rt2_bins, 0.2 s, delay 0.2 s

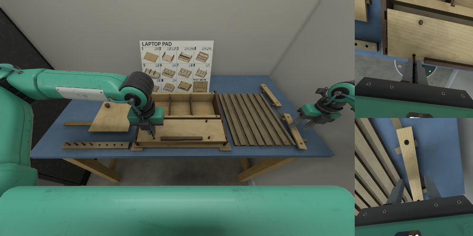R 448 -584 36, 0 1 -100, -20 -98 0, 46. L 380 101 99, 0 0 -100, 0 -100 0, 7. Base. Head 0 52. Camera 129 -2 505, 62 0 -79, 0 -100 0

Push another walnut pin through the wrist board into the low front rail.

0 128 128 128 128 128 128 148 128 128 122 128 128 128 255 128 128 128 128 128
